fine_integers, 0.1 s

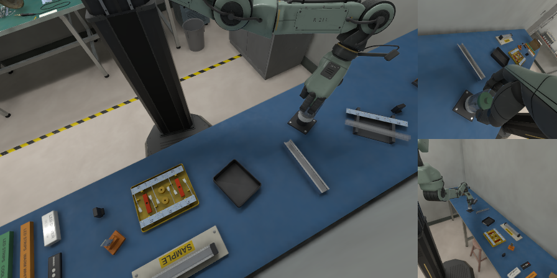R 389 592 135, -15 11 -98, 52 -83 -17, 47, tips 23 23 149, 31 89 150, 8 88 150, -14 48 74. Camera 736 188 689, -48 2 -88, 22 97 -9
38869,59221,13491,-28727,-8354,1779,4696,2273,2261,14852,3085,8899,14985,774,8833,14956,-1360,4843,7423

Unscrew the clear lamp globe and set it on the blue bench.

39082,59356,13568,-27552,-11971,1927,3251,2105,4763,14248,2988,7490,14712,796,7604,14578,-1360,4943,7123
